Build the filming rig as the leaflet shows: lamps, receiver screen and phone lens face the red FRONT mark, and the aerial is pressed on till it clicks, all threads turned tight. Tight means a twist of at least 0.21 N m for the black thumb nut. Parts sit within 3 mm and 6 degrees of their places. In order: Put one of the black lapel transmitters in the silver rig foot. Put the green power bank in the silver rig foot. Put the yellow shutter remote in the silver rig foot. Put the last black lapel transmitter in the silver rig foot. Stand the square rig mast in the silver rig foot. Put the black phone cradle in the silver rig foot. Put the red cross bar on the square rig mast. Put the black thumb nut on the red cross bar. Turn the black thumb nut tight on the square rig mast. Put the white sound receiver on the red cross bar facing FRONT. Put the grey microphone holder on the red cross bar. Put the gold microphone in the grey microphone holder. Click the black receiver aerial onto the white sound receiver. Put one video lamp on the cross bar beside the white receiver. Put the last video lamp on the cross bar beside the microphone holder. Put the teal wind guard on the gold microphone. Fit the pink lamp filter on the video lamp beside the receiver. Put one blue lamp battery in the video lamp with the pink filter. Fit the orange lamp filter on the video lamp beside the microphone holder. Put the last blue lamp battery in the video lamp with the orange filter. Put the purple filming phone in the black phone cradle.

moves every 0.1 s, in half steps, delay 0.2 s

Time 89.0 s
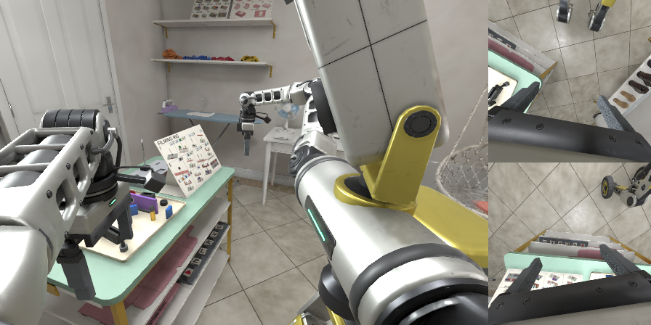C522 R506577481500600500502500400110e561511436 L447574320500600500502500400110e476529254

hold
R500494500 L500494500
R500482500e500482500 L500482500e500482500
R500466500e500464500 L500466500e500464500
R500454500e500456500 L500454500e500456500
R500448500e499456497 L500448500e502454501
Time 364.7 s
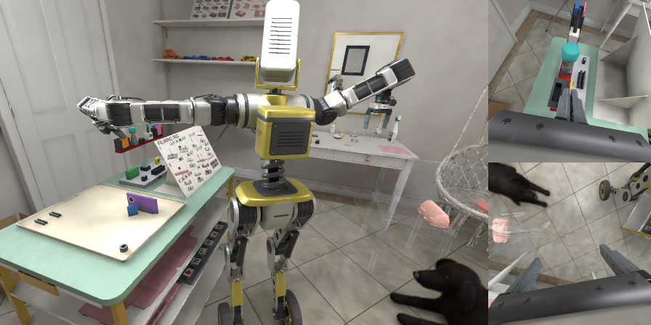C522 R677558539500600500403500475110e646491475 L357576509518574565596501473003e404532428

hold
hold
hold
L500486500
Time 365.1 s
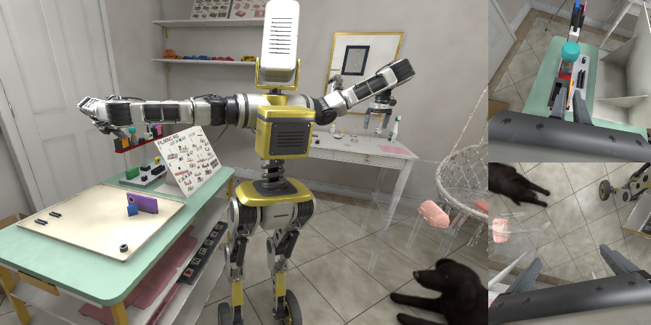C522 R677558539500600500403500475110e646491475 L357576509518575564596500473014e404532428

L501470498500500500518
L505458491497504501500
L512458479495508501500
L522486459489512503500
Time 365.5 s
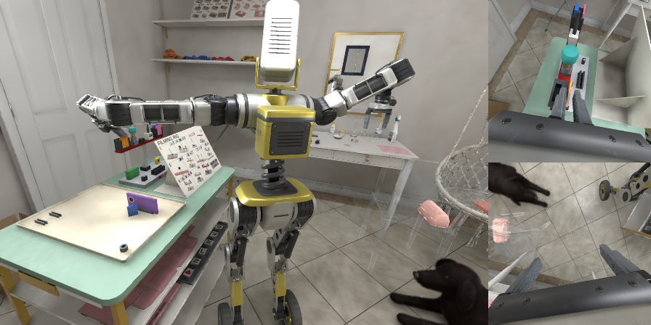C522 R677558539500600500403500475110e646491475 L357573509518574564596500473019e404532428

L534520439483518506500
L541546422477524507500
L547558412475526511500
L549564408474528513500e532508442
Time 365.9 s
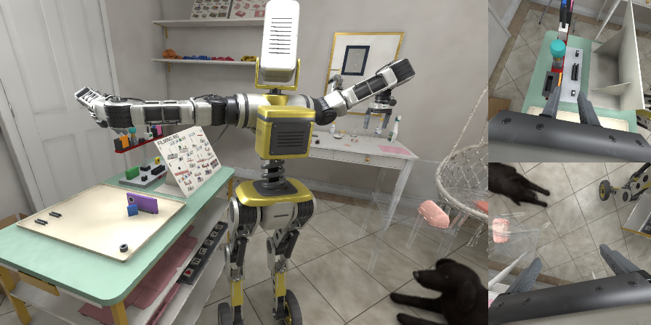C522 R677558539500600500403500475110e646491475 L362570500521580556593500464032e406532423

L548564406476528514500e532512445
L547564407476528514500
L547562407476528516500
L546562406478530517500
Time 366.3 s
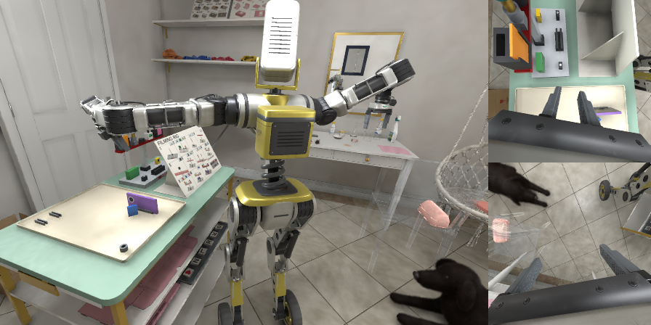C522 R677558538500600500403500475110e646491475 L373584480522591535584501446032e412534410

L546562406478528517500e550492446
L545562408479528520500e553492450
L543562411482528519500e551486453
L536570423485524517500e542490464
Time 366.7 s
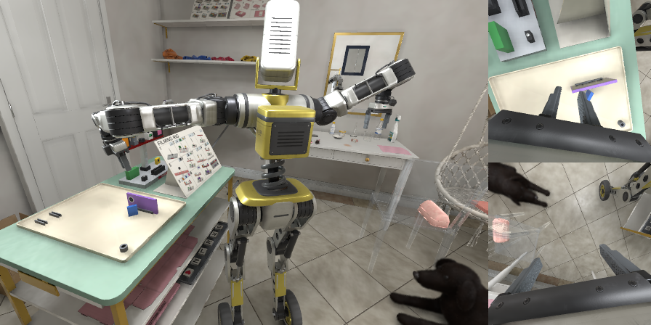C522 R677558539500600500403500475110e646491475 L383598459514598514570500429032e422532398

L527580442489518515500e527500478
Re500500500 L516576465492510509500e507510495
L506562485e495516504
L502538497
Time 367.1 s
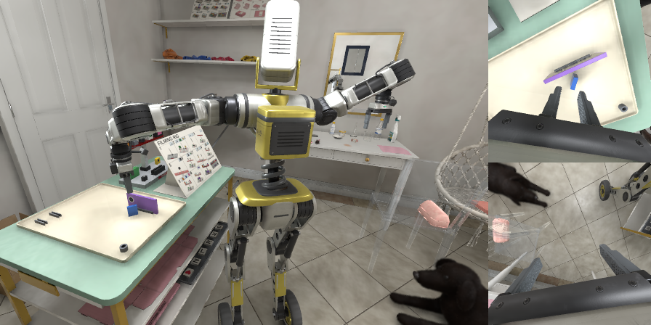C522 R677558538500600500403500475110e646491475 L391614442502600501556500417032e432530390

L500516500500500500500
L500504500
hold
hold
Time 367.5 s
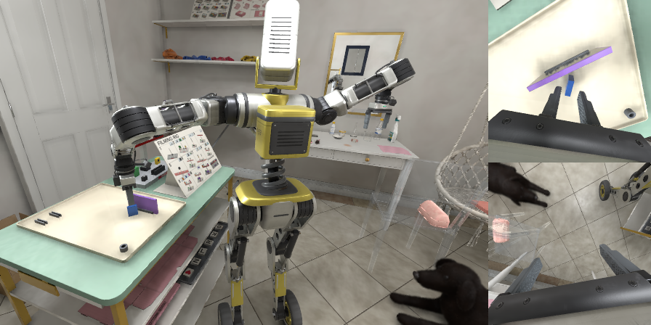C522 R677558538500600500403500475110e646491475 L392623440500600500554500416032e430533391

L502508501
L502518501500502500500
L501528503
L499532502
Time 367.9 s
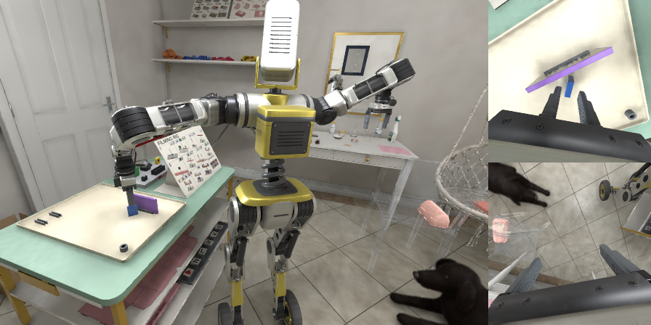C522 R677558539500600500403500475110e646491475 L392624440500600500554500416032e430533391

L500522500
L500508500
L500502500
hold
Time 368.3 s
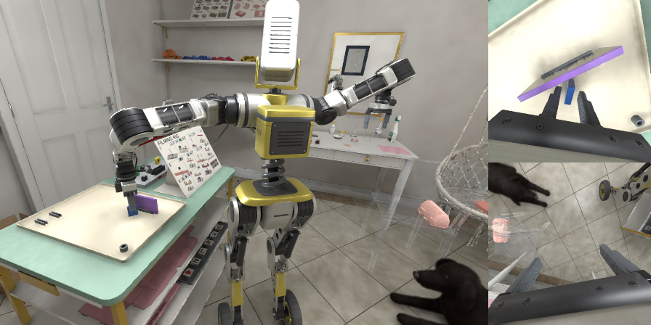C522 R677558539500600500403500475110e646491475 L392630440501600500554500416032e428534393

hold
L500500500500500500468
hold
hold
hold
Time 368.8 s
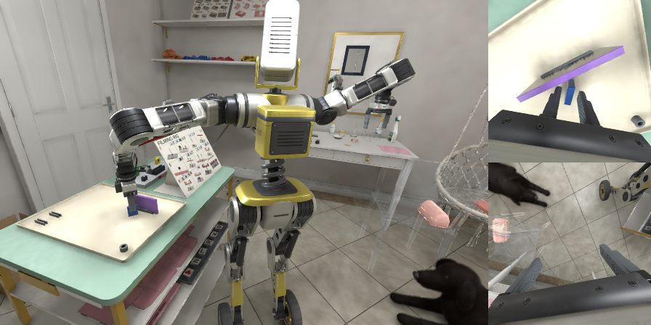C522 R677558539500600500403500475110e646491475 L392630440500600500554500416017e428534393

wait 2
L500488500
L500472500e510492492
L500448500e518486485
L499426502e522480483
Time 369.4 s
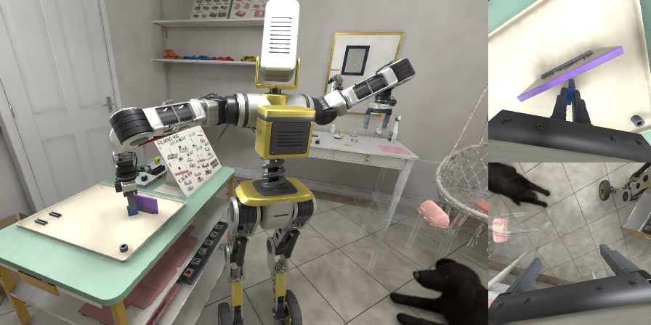C522 R677558539500600500403500475110e646491475 L392629440500600500553500415011e428534393

L497412505500498500500e519476483
Re501496503 L493406512500496500500e512476491
L485404526500492500500e498482503
L478408541498488499500e480490514
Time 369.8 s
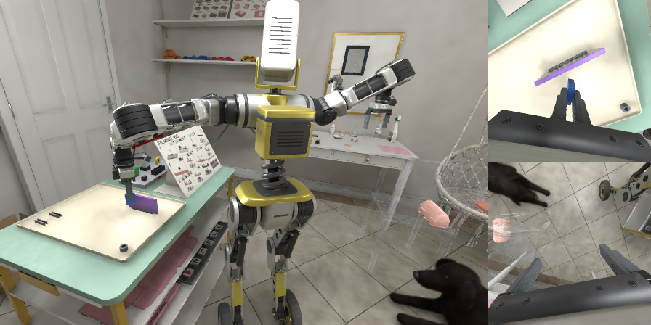C522 R677558538500600500403500475110e646491475 L392614441500600500554500416011e433530389

L467414560499482497500
L458422572501478498500
L450434585500476500500
L446442591499474502500
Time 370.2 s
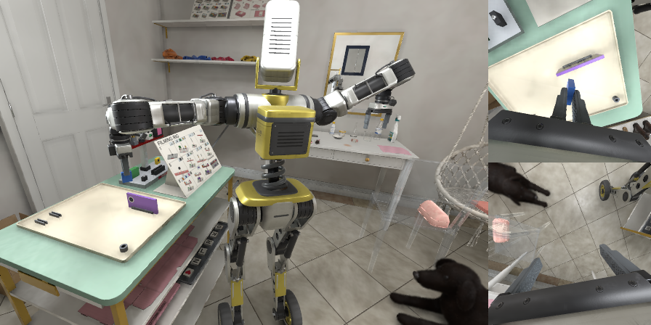C522 R677558538500600500403500475110e646491475 L387593449501600500562499421011e429527392

L444444595500472500500e430510584
Re501502498 L444444595500472500500e437514591
L444444595499472502500
L447446594499472502500
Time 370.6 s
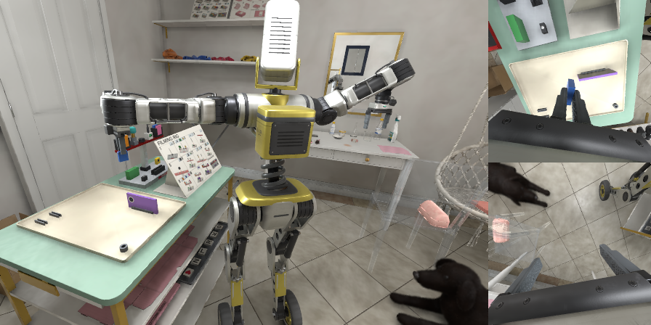C522 R677558539500600500403500475110e646490475 L375579469501600500576499435011e413527408

L446442596501472503500
L444444592501472503500
L447450587501474503500
L453462579499476502500
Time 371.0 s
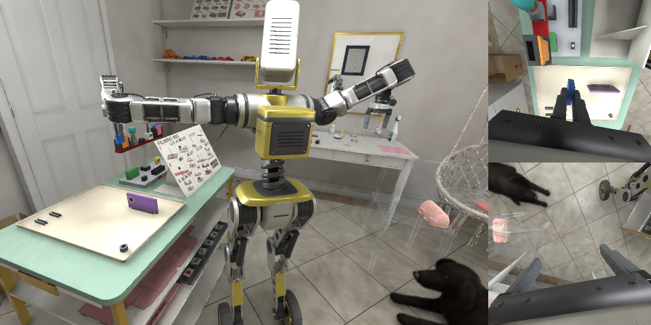C522 R677558539500600500403500475110e646491475 L363566490501600500588499453011e402528433

L464490562499482502500
L475518543501488503500
L482534522501494503500
L491538507499498502500
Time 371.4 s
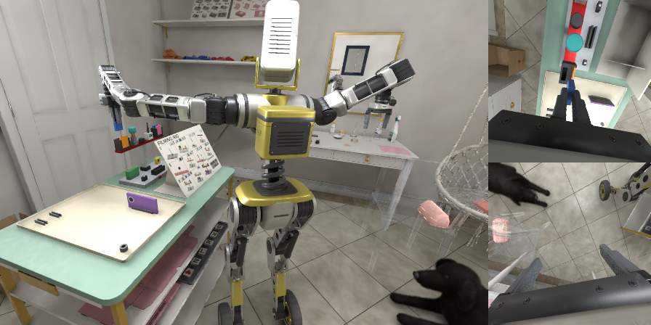C522 R677558539500600500403500475110e646491475 L354559508502600500595498470011e401527459

L497528501
L498514499
L498506499
L500506500
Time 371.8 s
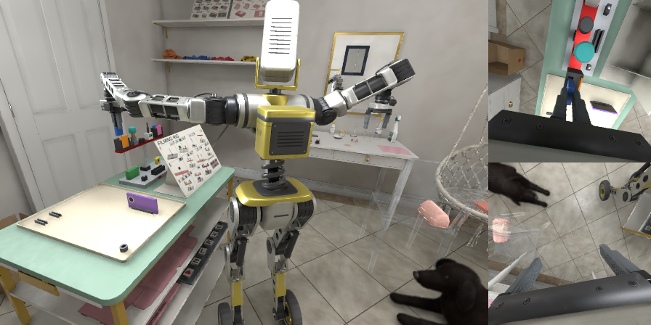C522 R677558539500600500403500475110e646491475 L352566511501600499596499473011e401529462

hold
L500502500
hold
hold
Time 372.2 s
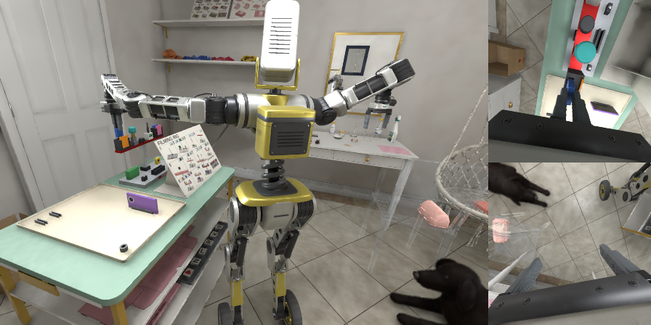C522 R677558539500600500403500475110e646491475 L351567511501600500596499473011e401530462

hold
L500502500
L500504500502500501500
L500506500
L501506498
L501508498
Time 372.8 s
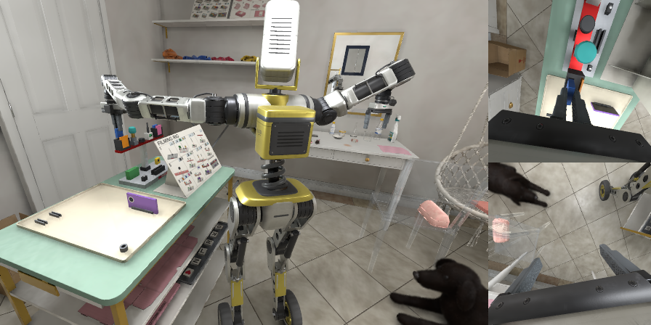C522 R677558539500600500403500475110e646491475 L351568511500600500596500473011e401530461

L500510500
L500510500
L500510500
L500510500
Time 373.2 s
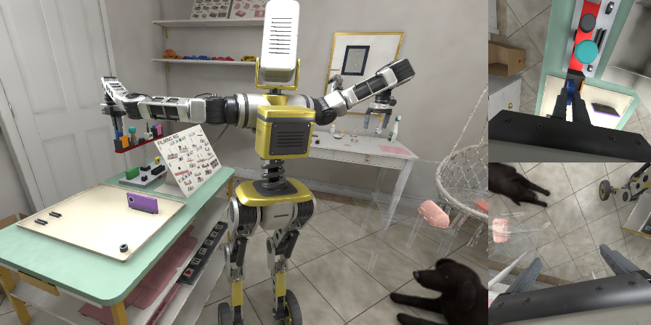C522 R677558539500600500403500475110e646491475 L351570511500600500596500473011e401531460

L500510500
L500510500
L500510500
L500510500
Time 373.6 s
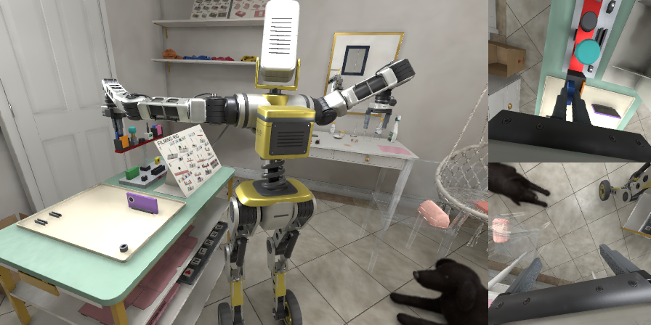C522 R677558539500600500403500475110e646491475 L351572511500600500596500473011e401531460

L500510500
L500512500
L500512500
L500510500
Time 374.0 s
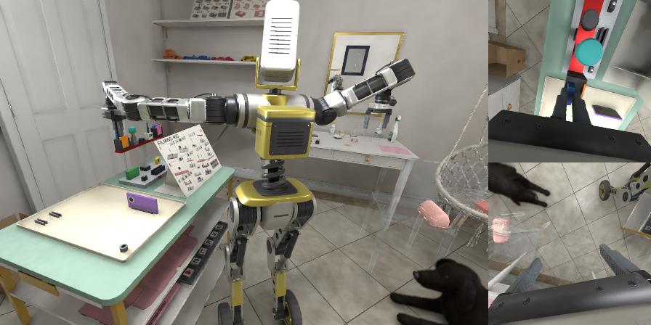C522 R677558539500600500403500475110e646491475 L352575511500600500596500473011e401532459

L500510500
L500508500
hold
hold
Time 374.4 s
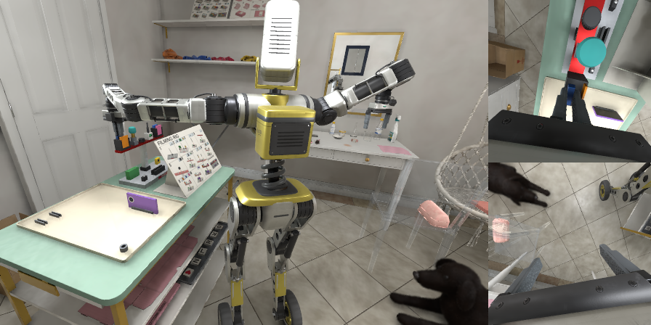C522 R677558539500600500403500475110e646491475 L352577511500600500596500473011e401533459

L500500500
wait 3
L500500500500500500510
L500500500500500500508
hold
hold
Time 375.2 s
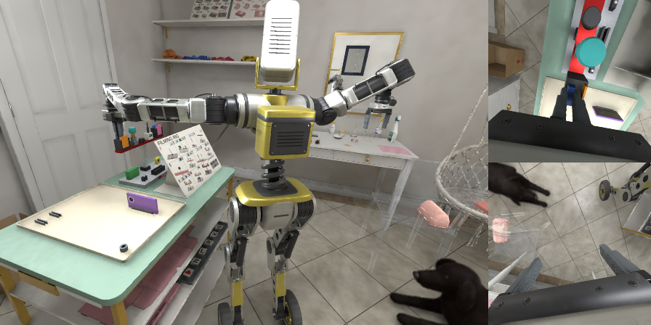C522 R677558539500600500403500475110e646491475 L352577511500600500596500473020e401533459

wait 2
L500490500
L501476498
L503454495502496501500
L508442486500490500510
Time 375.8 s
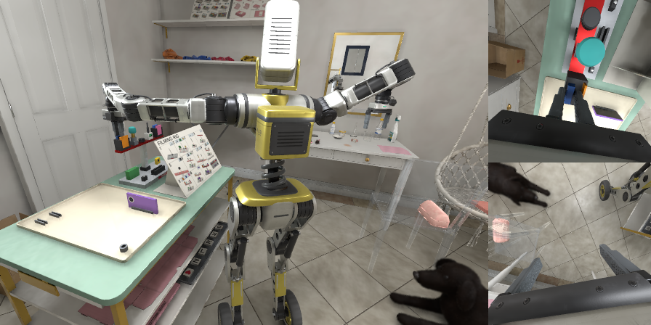C522 R677558539500600500403500475110e646491475 L352575510500600500596500473019e401533459

L523454469500478500500
L537478452500466500500
L549500432500454500500
L559516423500444500500
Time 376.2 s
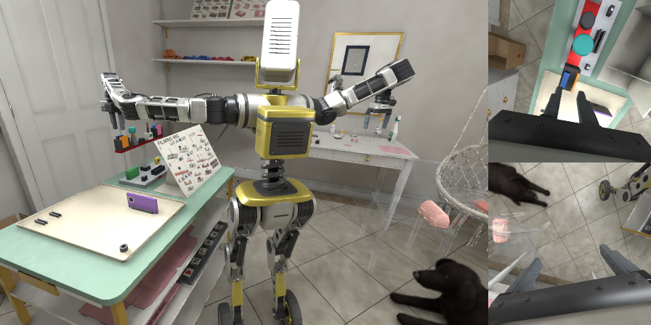C522 R677558539500600500403500475110e646491475 L355565506500600501599501485029e400530455

L563528421498442499500
L563538421499444497500
L562550423501444498500e539478402
L558560425501446498500
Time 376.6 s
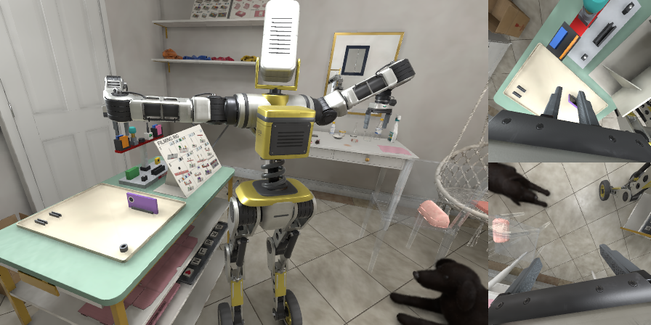C522 R677558538500600500403500475110e646491475 L368569489499600500597501525029e403527430

L557564427501448498500
L557564427499448497500
L556564428499448497500
L555564430501450498500e550490443
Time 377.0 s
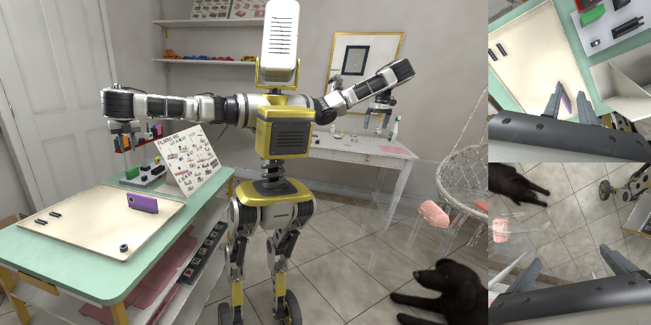C522 R677558539500600500403500475110e646491475 L380583472499600500578501562029e413522410

L555564430500450500500
L551566433500452500500
L542574444500460500500
L531580458501470498500e513506489
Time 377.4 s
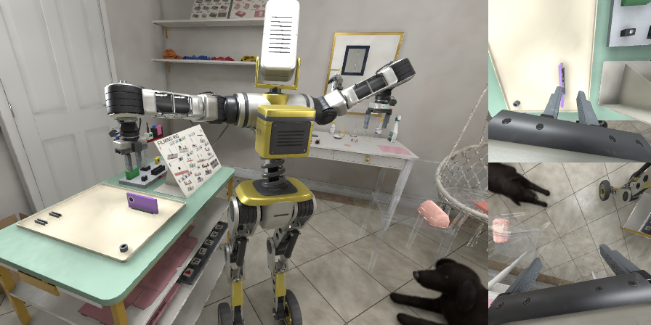C522 R677558538500600500403500475110e646491475 L393597457499600500549500587029e424519398

L518572478501484498500e496516502
L505556491e484514511
L501534498e488510509
L500514500
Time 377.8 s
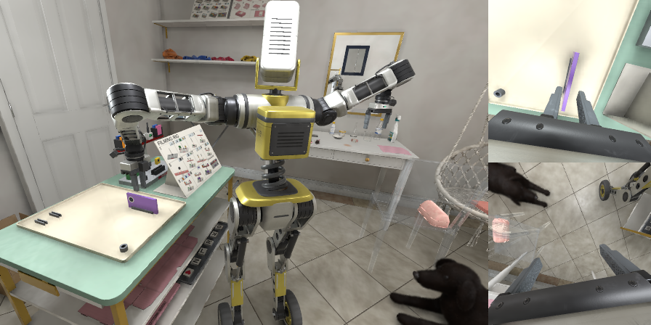C522 R677558538500600500403500475110e646492475 L399613449500600501531499595029e427519394

hold
hold
hold
L500512500498498499500
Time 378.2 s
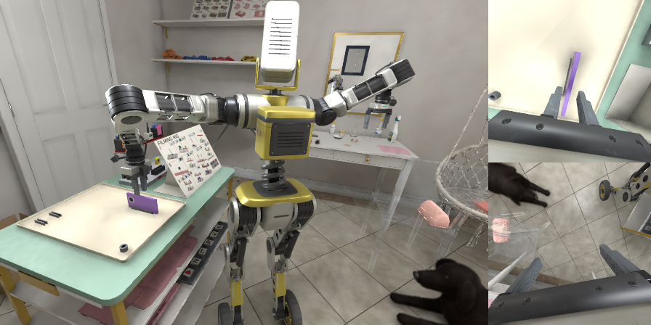C522 R677558539500600500403500475110e646492475 L399617449500600501531499595029e426521396

L499526497
L498538499
L500544500
L500532500
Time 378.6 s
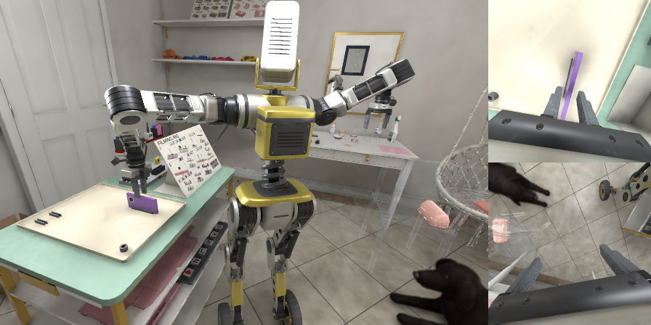C522 R677558539500600500403500475110e646492475 L398620449501600500531500595029e424521397

L500516500
hold
hold
hold
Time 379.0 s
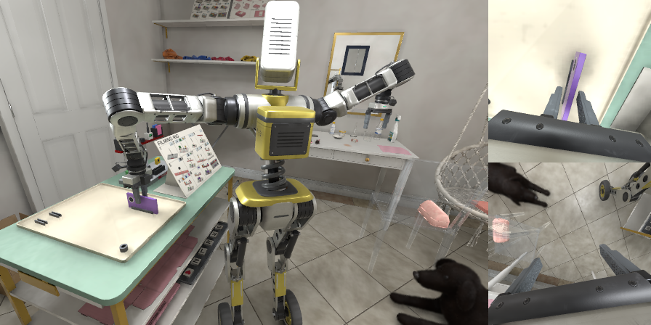C522 R677558539500600500403500475110e646492475 L399626449501600500531500595029e421523400

L500500500499500502471
hold
L500500500
hold
hold
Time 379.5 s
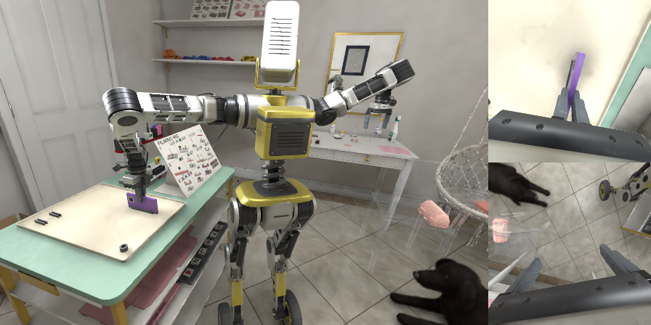C522 R677558539500600500403500475110e646492475 L398626449500600499531501595009e421523400

hold
L500488500
L499470502e516498484
L493448508500496500500e522494478
L483434518502490501500e514488488
L463442539500478500500e490496508
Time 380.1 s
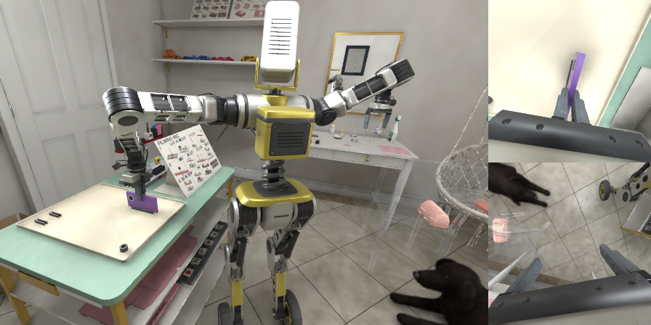C522 R677558539500600500403500475110e646492475 L398623449500600499531501595009e422523398

L447458559500464500500
L442468579500456500500
L443474589500450500500
L453480595500448500500
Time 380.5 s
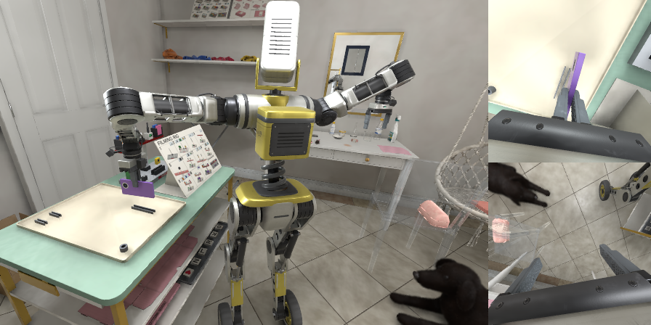C522 R677558538500600500403500475110e646492475 L391611457500600500514500599009e420523400

L463484599502446501500
L477488602501446503500
L488492604499446502500
L497496607500446500500
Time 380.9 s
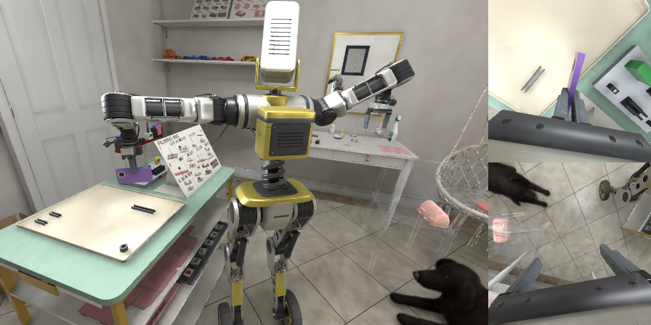C522 R677558539500600500403500475110e646492475 L380607478500600500474500597009e409527416

L506498608502444501500
L511500608502446501500e480516590
L512500607500446500500e486512599
L510498606500446500500e495512599
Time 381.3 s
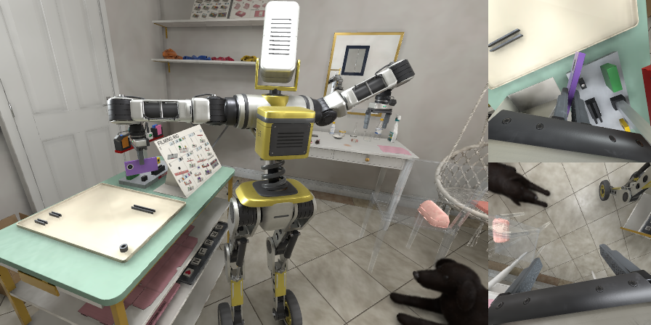C522 R677558539500600500403500475110e646492475 L380606502500600500437501577009e402532436

L509498603502448501500e502510596
L510504589502456501500
L507508571499464502500
L505520542499478502500
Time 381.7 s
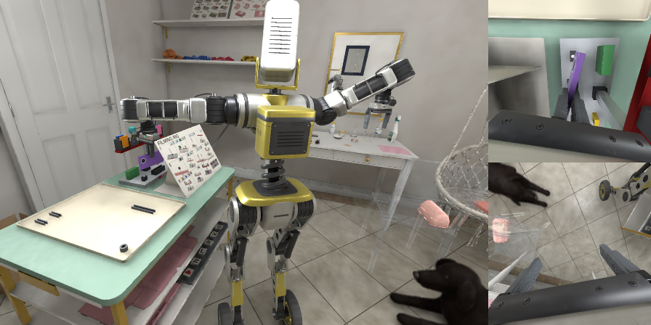C522 R677558539500600500403500475110e646491475 L382606525501600500411501546009e401534458

L502530520502490501500
L500524504
L500512500
L500508500500500500500
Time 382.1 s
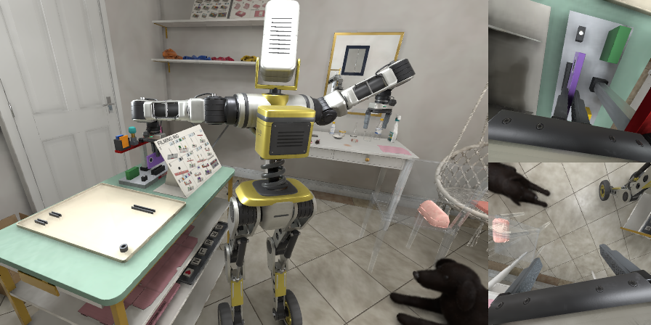C522 R677558539500600500403500475110e646491475 L383610536500600500404500528009e403537469

L500506500
hold
L500500500
L500500500
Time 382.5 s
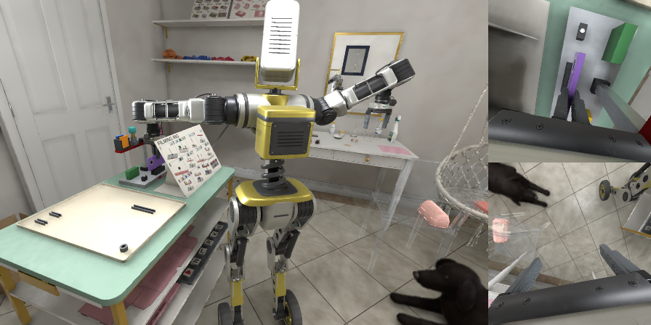C522 R677558539500600500403500475110e646491475 L383613536500600500404500528009e403538470

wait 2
L500500500
L500502500
L502506501
L502508501
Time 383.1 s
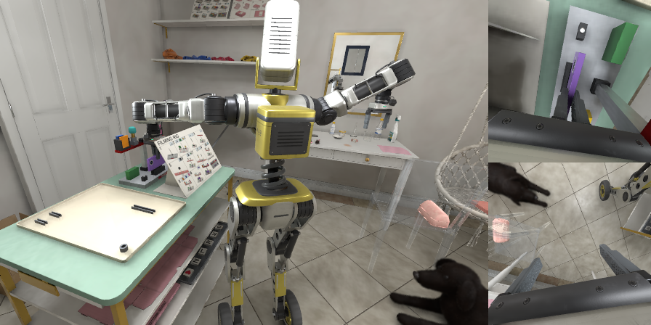C522 R677558539500600500403500475110e646491475 L383613536500600500404500528009e403538470

L500510500
L500510500
L502508501
L500508500
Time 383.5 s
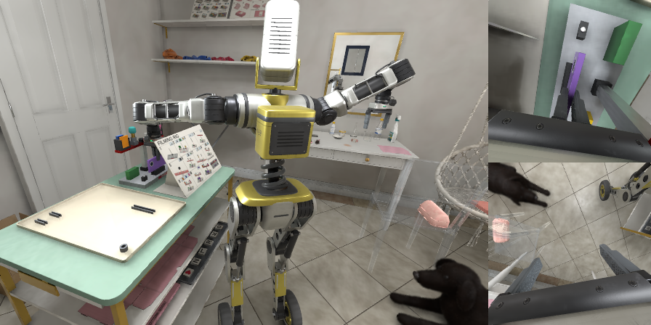C522 R677558539500600500403500475110e646491475 L383615536500600500404500528009e403539470

L500508500
L500510500
L500510500
L500508500
